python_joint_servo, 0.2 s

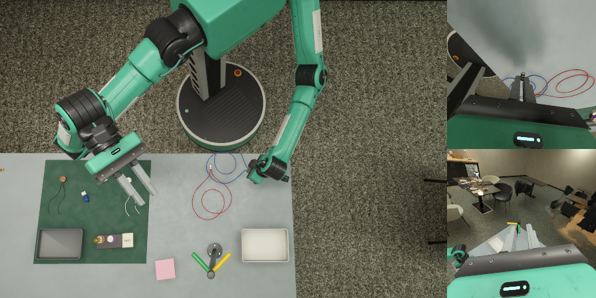R joints 11 73 55 126 -103 91 0, 420 -532 685, 95 -4 -32, 8 -93 35, 22. L joints 48 -13 -69 59 -121 88 82, 484 -228 63, -27 -18 -95, 32 -94 9, 7. Torso joints 761. Camera 544 -432 1325, -15 13 -98, 62 78 1
right.servo_j([0.197, 1.270, 0.956, 2.197, -1.792, 1.580, 0.006])
right.gripper.move(0.022)
left.servo_j([0.845, -0.235, -1.206, 1.025, -2.113, 1.540, 1.428])
left.gripper.move(0.007)
torso.move(0.761)

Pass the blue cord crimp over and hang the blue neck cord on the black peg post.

right.servo_j([0.187, 1.231, 0.942, 2.169, -1.717, 1.582, -0.095])
left.servo_j([0.860, -0.222, -1.229, 1.139, -2.110, 1.569, 1.392])
left.gripper.move(0.000)
